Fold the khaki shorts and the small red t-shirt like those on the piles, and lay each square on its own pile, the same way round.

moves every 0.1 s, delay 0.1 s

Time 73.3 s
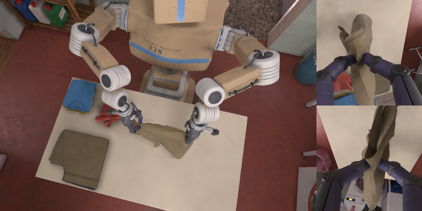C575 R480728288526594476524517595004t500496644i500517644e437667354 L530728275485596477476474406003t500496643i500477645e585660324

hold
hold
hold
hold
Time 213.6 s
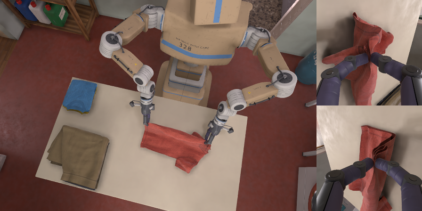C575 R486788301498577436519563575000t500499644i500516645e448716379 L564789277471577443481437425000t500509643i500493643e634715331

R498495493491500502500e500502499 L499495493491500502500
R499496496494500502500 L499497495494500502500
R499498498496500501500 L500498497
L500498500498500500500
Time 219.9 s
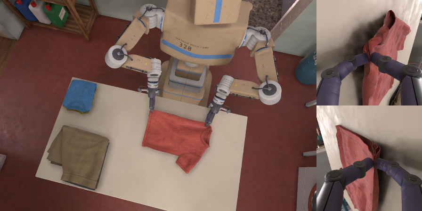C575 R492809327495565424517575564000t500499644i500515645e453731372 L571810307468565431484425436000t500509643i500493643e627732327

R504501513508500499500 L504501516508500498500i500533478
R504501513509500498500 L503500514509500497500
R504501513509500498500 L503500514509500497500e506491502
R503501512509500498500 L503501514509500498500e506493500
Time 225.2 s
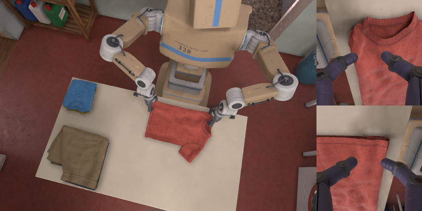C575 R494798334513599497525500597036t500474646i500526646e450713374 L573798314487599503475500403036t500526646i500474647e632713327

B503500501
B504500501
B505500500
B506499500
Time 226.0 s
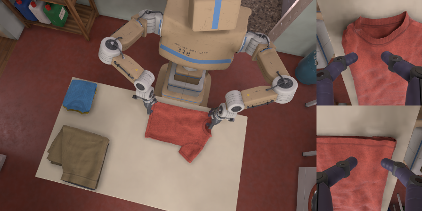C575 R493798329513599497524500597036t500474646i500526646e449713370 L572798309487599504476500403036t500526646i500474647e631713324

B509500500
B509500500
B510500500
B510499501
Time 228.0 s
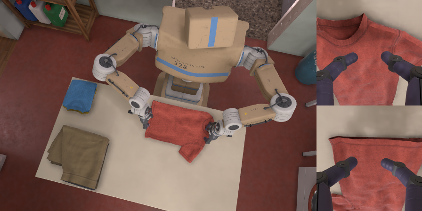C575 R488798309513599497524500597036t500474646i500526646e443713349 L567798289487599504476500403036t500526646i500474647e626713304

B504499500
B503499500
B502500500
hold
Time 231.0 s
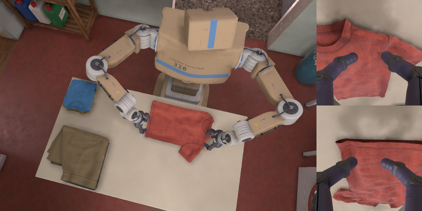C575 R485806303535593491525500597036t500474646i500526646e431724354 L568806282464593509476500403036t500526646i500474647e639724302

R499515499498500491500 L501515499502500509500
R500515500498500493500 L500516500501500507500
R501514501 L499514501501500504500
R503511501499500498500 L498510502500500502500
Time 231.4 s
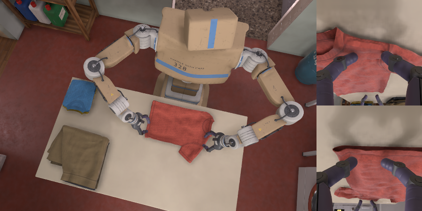C575 R485813303545589489525500597036t500474646i500526646e427731357 L568813281455589512475500403036t500526646i500474647e644731302

L498505502
R501501501
L500499501
hold
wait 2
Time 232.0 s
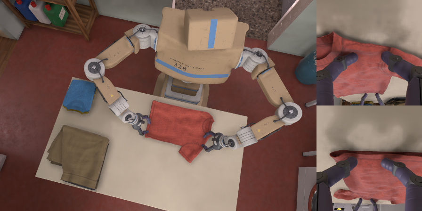C575 R486815303546588488525500597036t500474646i500526646e427733356 L567815281454588511475500403036t500526646i500474647e643733302

R501499501
R501500501 L499500501
R501500501
R501501501 L499501502
R502501501 L499501502
R502501501
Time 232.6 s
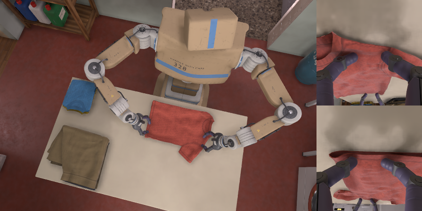C575 R486816303546588488525500597036t500474646i500526646e428733356 L567816282454588511475500403036t500526646i500474647e643733302

R502501501 L499501501
R501501501
R501501501
hold
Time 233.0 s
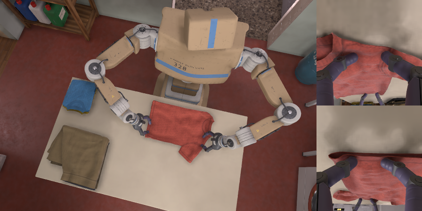C575 R487816302546588488525500597035t500474646i500525646e428734356 L566816281454588511475500403035t500526646i500475647e643733302

R501502501i500499500 L500501501
Rt500504499i500494499 Lt500499500
R500501501t500507499i500490498
Rt500509498i500487497
Rt500506499i500492498 L500501502
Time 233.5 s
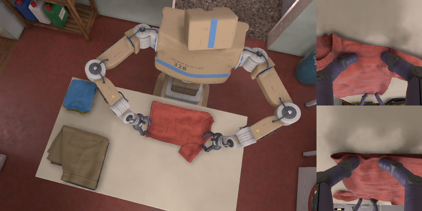C575 R487816302546588488525500597021t500480645i500517644e428734355 L566816281454588511475500403035t500526646i500474647e642733302

Ri500497500
Rt500501501i500501501
Rt500499501i500502502
Ri500502502
R500501503t500506499i500492498 L500501502t500495500i500505500
R501501504t500517494i500478490 L500501503
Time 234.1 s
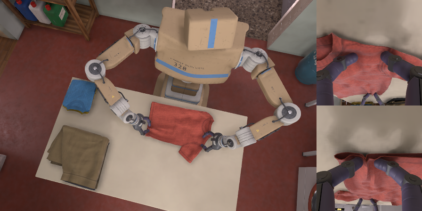C575 R487816302546588488525501597014t500483644i500514645e428734356 L566816282454588511475500403033t500525646i500475646e642733302

R501501504t500526487i500465479 L501501504t500495500
R501501504t500524487i500469480 L501501505t500495500i500504500
R501500505 L501502505t500495500i500504500
R502500505 L501501505t500495500i500504501
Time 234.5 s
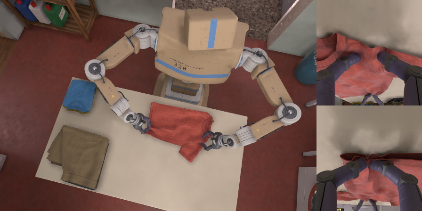C575 R487817303546588488525500597000t500490643i500507642e428734356 L566816283454588511475499403022t500519646i500481646e643733302

R502501505i500469480 L502501505t500495500i500504501
R501501505 L502502505t500495500i500504501
R501501505 L501502505t500495500i500505500
R501501505 L501502505t500495500i500505500
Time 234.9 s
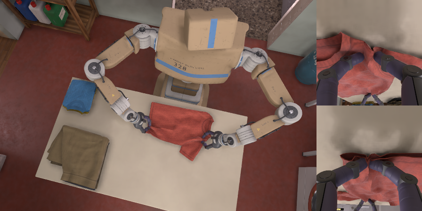C575 R488817305546588488525501597000t500490643i500507642e427734357 L567816284454588511475499403011t500513646i500486646e644734302

R501502505 L502502505t500494500i500505500
R501502505 L502502506t500494500i500505500
R501502505 Lt500494500i500505500
Lt500494499i500505500
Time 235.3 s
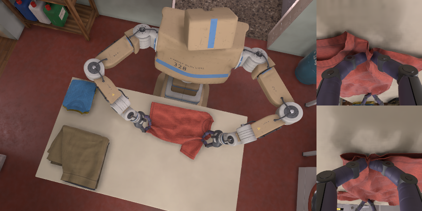C575 R488817305546588488525501597000t500490643i500507642e427734357 L567816285454588511476499403003t500509647i500490647e645734303

Lt500499499i500506500
Lt500496498i500503498
L501502503t500484493i500519491
R500502503 Lt500473485i500533479
Lt500467479i500542469
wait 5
R500497505 L502497504
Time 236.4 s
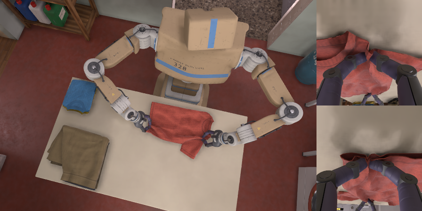C575 R488817306546588488525501597000t500490643i500507642e427734357 L567816285454588511475499403000t500508646i500491647e645734303

R500492507 L503492506
R502486509t500523487 L503485508t500471481i500540472
R502481510501500500500t500519490i500473484 L503481510501500499500t500476486i500533480
R502481510505500499500t500520489i500472483 L503481510505500499500t500482491i500525487
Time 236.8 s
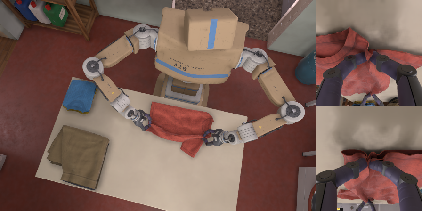C575 R489813308546588488525500597000t500490643i500507642e425732359 L568812287454588511476500403000t500508646i500491647e647731304

R502483510509500498500t500521489 L502483509509500498500t500483492i500523489
R502484509511500498500i500471481 L502484509510500497500
R502485509511500498500t500522488i500470481 L502485510510501497500
R502484510510500497500t500523487i500469480 L503484511511501498500i500523488
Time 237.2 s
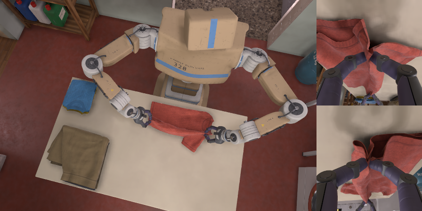C575 R489806312548588499525487596000t500490643i500507643e427728358 L569805291458588522476512404001t500508647i500490647e645727303

R503484511510500497500i500468479 L503484511511500498500
R503486511510500498500t500524486i500467478 L502485511510500497500
R502486510510500498500 L502485511510500497500
R502486510510499498500 L503486511510500498500
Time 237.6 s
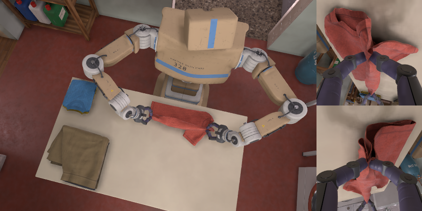C575 R490800316551585511524474593000t500490643i500507643e428726357 L570799296460585534476526406001t500508647i500490647e643725303

R503486511511499497500 L503487511510500498500
R503487512511500497500 L503487511511500497500
R503488512510500498500 L503487511511500497500
R502488511510500498500 L502488512510501498500
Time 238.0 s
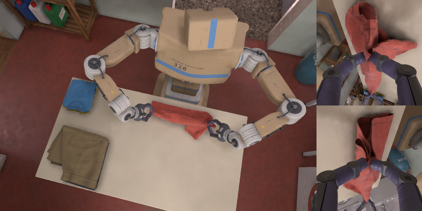C575 R492794322555580525523457587000t500490643i500507643e431724355 L572793301464580548478543412001t500507647i500490647e640723302

R503488512511500498500 L502488513510501498500
R503490512511500498500 L503489513510500497500
R503491513510500497500 L503490513510500497500
R503491513510500497500 L503490513511500498500e490493499
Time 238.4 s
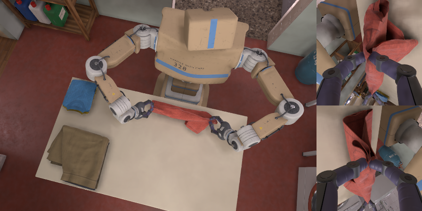C575 R493789326558573537521443579000t500490643i500507643e433723353 L573788306467573560480557420001t500507646i500489648e637722302

R503491513510500498500 L503491514511500498500e491491500
R504492514511500498500e508494494 L504491514510500497500e491495500
R503493514511500497500e508493496 L504492514510500497500
R502494511508499498500 L503494512509500498500
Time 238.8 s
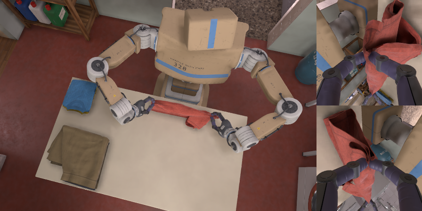C575 R494786332560564548519430569000t500490643i500507643e435721352 L575784311470564570483569430001t500507646i500489648e635719302

R502496509506499499500 L502496510506500499500
R502498506503500499500 L501498506503500500500
hold
hold
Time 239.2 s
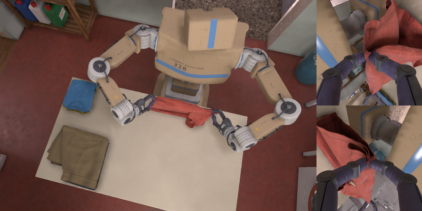C575 R495785335561559552517425564000t500491643i500507643e435722351 L575783314471559575484574435001t500506646i500489648e635720302

hold
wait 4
L500498502
hold
hold
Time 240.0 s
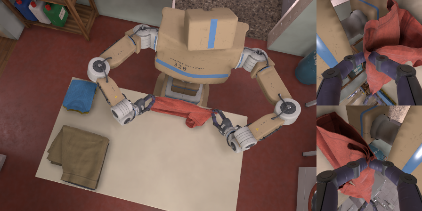C575 R495785335562559552517425564000t500491643i500507643e435722351 L575783314471559575484575435001t500506646i500489648e635720302

R501498502501500500500 L500498502501500499500
R501498503502500500500 L500496503503500499500
R501497503502500499500 L500494504504500499500
R501497503502500499500 L501493504504500499500
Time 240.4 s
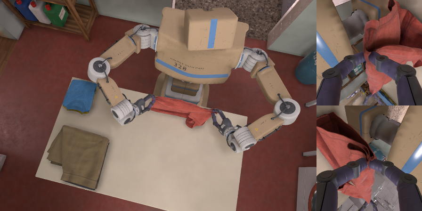C575 R495784335562558553517424563000t500491643i500507643e435722351 L575782315471557577485577437001t500506646i500489648e633720301

R500497503503500499500 L501492504505500499500
R501497503 L501492504505500499500e490493500
R501498502502500500500 L500494504504501499500e491493499
R501498503502500500500 L501495504503501499500
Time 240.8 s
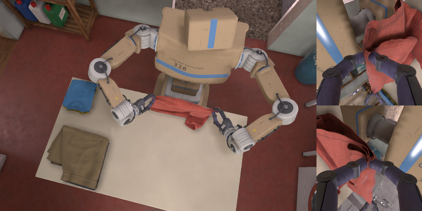C575 R495783335563555555515422560000t500491643i500507643e436722350 L576779316472552581486581443001t500506646i500489648e631717302

L501497503502500500500
hold
hold
hold
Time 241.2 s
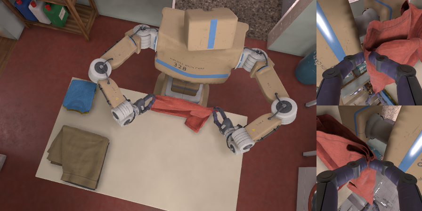C575 R495783336563554556515421559000t500491643i500507643e437722350 L576778316473550582486582445001t500506646i500489648e630717302

hold
hold
hold
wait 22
R500500501 L500502501499500500500
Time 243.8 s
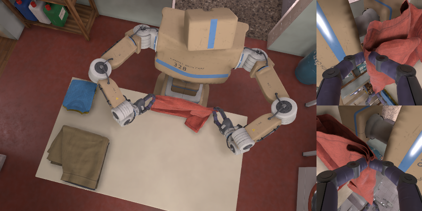C575 R495783336563554556515421559000t500491643i500507643e437722350 L576778316473550582486582445001t500506646i500489648e630717302

R500502500 L500505500
R500504499 L499508499499500500500
R500505498 L499510498498500500500
R499506497 L499510497
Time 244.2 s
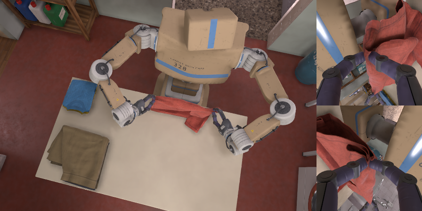C575 R495785335563554556515421559000t500491643i500507643e438722349 L576782315473552581486581443001t500506646i500489648e629719301

R499506497 L499510497498499501500
R499506496499500500500 L499510496498499501500
R500507496 L499509495498500501500
R499507495499500500500 L499507494498500500500
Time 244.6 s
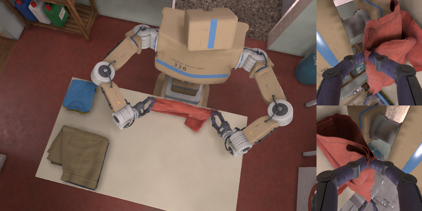C575 R494788333563554556515421560000t500491643i500507643e440723347 L575786313472553580485580441001t500506646i500489648e628721300

R499507495498500500500 L498507493498500500500
R499507495 L498507492498500500500
R499507494 L498507492498500500500
R499507494499500501500 L498506492498500500500
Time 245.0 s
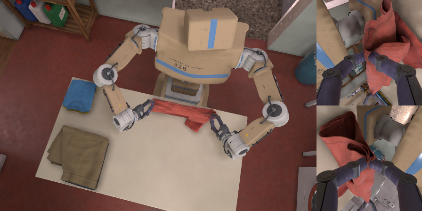C575 R493792330563555555515422561000t500491643i500507643e442724345 L574790309472555578485578439001t500506646i500489648e624721300

R499507494498500501500 L498507492498500501500
R498507494 L498507492498500501500
R499507494498500500500 L498507493497500500500
R499508494497500501500 L498508493497499500500
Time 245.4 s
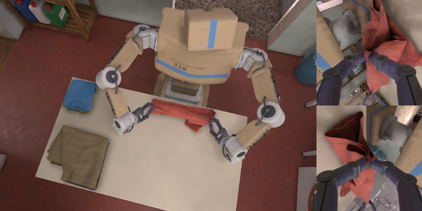C575 R492795326562557554516423562000t500491643i500507643e446725343 L573793304472557577484576438001t500506646i500489648e619722299

R499509494497500501500 L498509494497499501500
R499509495498500501500 L498509494497500501500
R499508495497501501500 L498508494497500501500
R499508495 L499508495
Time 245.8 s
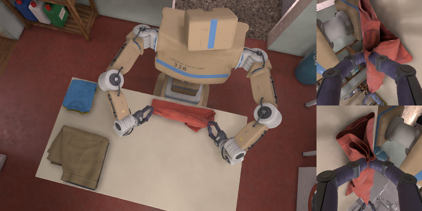C575 R492800322561560551517426566000t500491643i500507643e448727341 L572798300471560574483573434001t500506646i500489648e617725299

R499508494497500500500 L499508495497500500500
R499508494497500501500 L498509494497500501500
R499507494497500501500 L498508493497500501500
R499507494496500501500 L499508493496500501500
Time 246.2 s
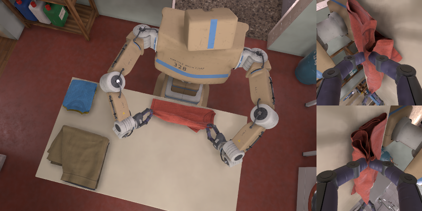C575 R491804319561562549517429568000t500491643i500507643e450729340 L571802297470562573482571432001t500506646i500489648e615727298

R499507494496500501500 L499508494495500501500
R498506493496500501500 L498508494495499501500
R498506493495500501500 L498507493496499501500
R498505493495501501500 L498506492496500501500
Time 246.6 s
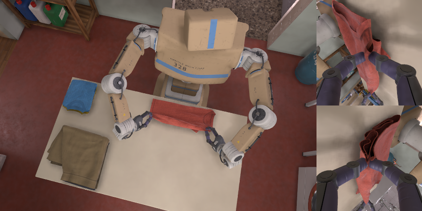C575 R490807316560566546518433572000t500490643i500507643e451731339 L570806294469566568482566428001t500506646i500489648e614729298

R498505492495501501500 L498506492494500501500
R498504492494500502500 L498505493493500501500
R499504492493500502500 L498504492493500502500
R498503491493500502500 L498503492493500502500
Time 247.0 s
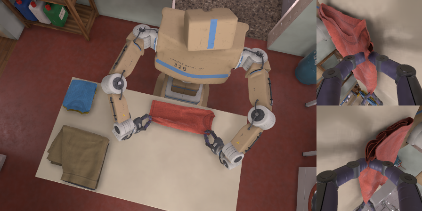C575 R489810311559570540520440577000t500490643i500507643e451732339 L569809289468571563480560422001t500506646i500489648e613731298

R498503491493500502500 L498503492493499501500
R499502492494500501500 L499502493494499501500
R499501495495500500500 L499501495496500501500
hold
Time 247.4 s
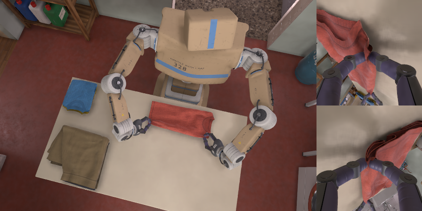C575 R488812307557575534521447582000t500490643i500507643e450732339 L568811285466575556479552417001t500507646i500489648e615731298

R500499501 L500499501499500500500
hold
hold
R500498502i500468478 Lt500485492i500524488
R500498501t500515492i500478487 L500498501t500492495i500516492
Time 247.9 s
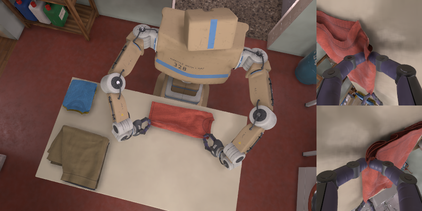C575 R488812306557575532521449583000t500490643i500507643e450732339 L568811285466576555479551417001t500507646i500489648e615731298

R500499500t500499500i500499499 L500498500t500507499i500500497
R500499500t500487502i500515503 L500499500t500516500i500488499
R500498499t500485503i500519504 L500499500t500517500i500485500
R500498499t500486502i500518503 L499498499
